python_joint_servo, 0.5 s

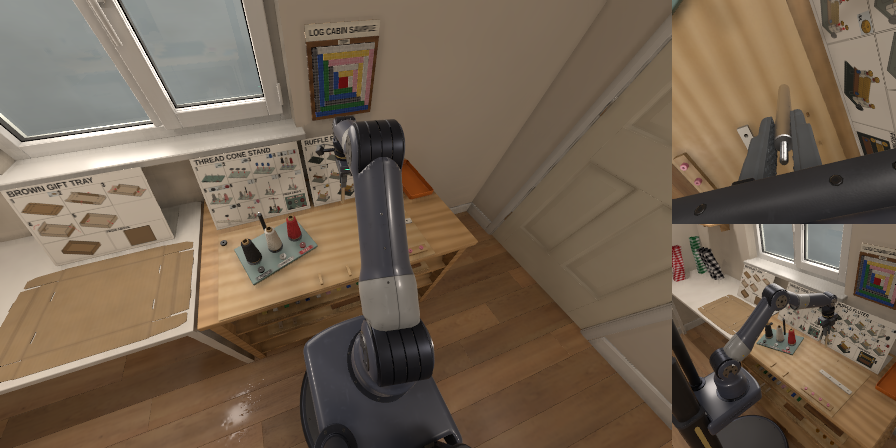R joints 10 56 51 0 72 -93, 654 -105 948, 1 -1 -100, 99 -12 1, 15. Torso joints 513. Base. Camera 14 130 1533, 60 -19 -78, -31 -95 0
arm.servo_j([0.174, 0.976, 0.885, -0.004, 1.265, -1.619])
arm.gripper.move(0.015)
torso.move(0.513)
base.move(0.000, 0.000, 0.000)

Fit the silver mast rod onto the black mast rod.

arm.servo_j([-0.043, 0.874, 0.942, -0.003, 1.318, -2.043])
arm.gripper.move(0.007)
